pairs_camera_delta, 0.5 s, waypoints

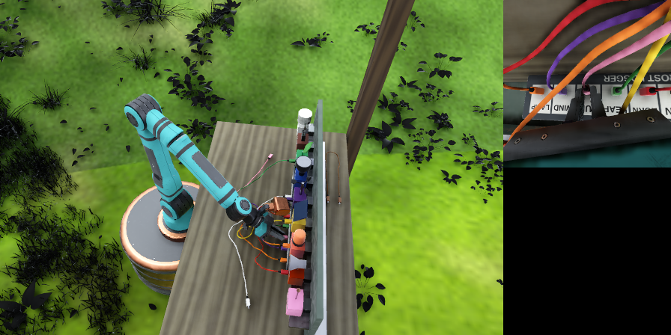R 126 286 1488, 79 53 30, 12 -62 78, 13. Base. Camera 2198, 2 -64 -77

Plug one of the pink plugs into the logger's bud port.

position x=+10 y=-2 z=-3 rotation rx=-0.1 ry=+0.4 rz=-0.8 grip=-13 | base forward=+0 left=+0 turn_left=+0.0
